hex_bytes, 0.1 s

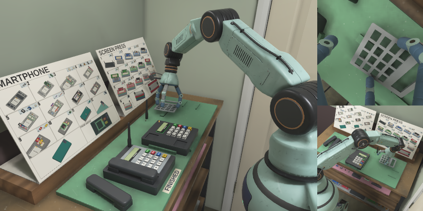R 46 466 1051, -12 94 -33, 29 35 89, 106, tips 0 -67 147, 51 29 148, -49 28 148. Base. Camera 526, 1 41 91, 100 -2 0

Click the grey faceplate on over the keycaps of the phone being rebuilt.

7AF7657E17D07C171B5CB800800800800800800800800800800800800
